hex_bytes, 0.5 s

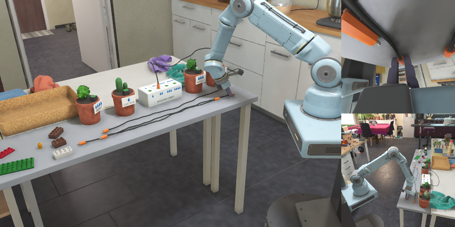R 264 709 1540, 46 88 12, -25 0 97, 12. Base. Camera 1484, -2 46 89, 100 4 0

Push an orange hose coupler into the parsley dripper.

58F8316757E981680EFEC800800800
